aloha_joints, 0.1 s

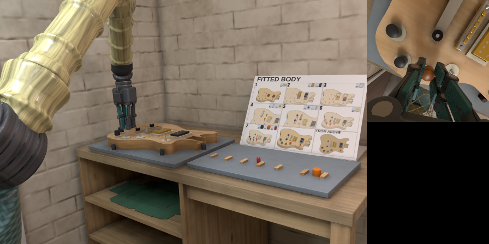R joints 135 -1 34 87 -28 -56 41, 780 82 991, 1 0 -100, 3 -100 0, 19. Torso joints 571. Camera -277 -815 1257, 84 51 -20, 50 -86 -6
[2.354, -0.026, 0.596, 1.516, -0.484, -0.974, 0.717, 0.17, 0.571]

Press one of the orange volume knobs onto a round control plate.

[2.360, -0.026, 0.595, 1.532, -0.483, -0.964, 0.723, 0.00, 0.571]
